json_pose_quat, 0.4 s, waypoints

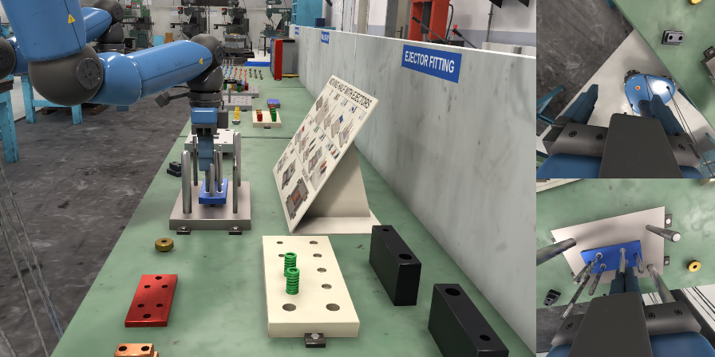R 458 -57 109, 0 0 -100, -57 -82 0, 7. L 417 336 182, 0 0 -100, 0 -100 0, 94. Base. Camera -37 -916 398, 58 76 -31, 80 -60 2
{"right": {"position": [0.458, -0.057, 0.109], "rotation": [0.000, -0.955, 0.298, 0.000], "gripper": 0.007}, "left": {"position": [0.417, 0.336, 0.182], "rotation": [0.000, -1.000, 0.000, 0.000], "gripper": 0.094}, "base": [0.000, 0.000, 0.000]}

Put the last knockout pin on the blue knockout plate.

{"right": {"position": [0.459, -0.057, 0.108], "gripper": 0.017}, "left": {"position": [0.417, 0.335, 0.182]}}
